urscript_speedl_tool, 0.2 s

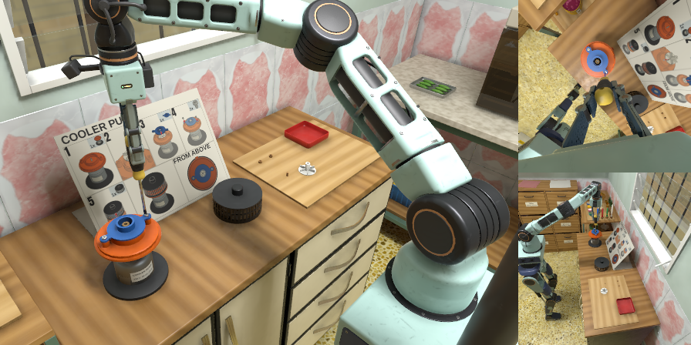R -231 451 695, 0 100 0, -40 0 92, 31. Base. Camera 1637, 2 59 81, 100 -3 0

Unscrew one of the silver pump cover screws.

speedl(in_tool([0.004, -0.001, -0.003, -0.01, 0.00, 2.03]), a=5)
rq_move(214)
set_base([0.000, 0.000, 0.00])
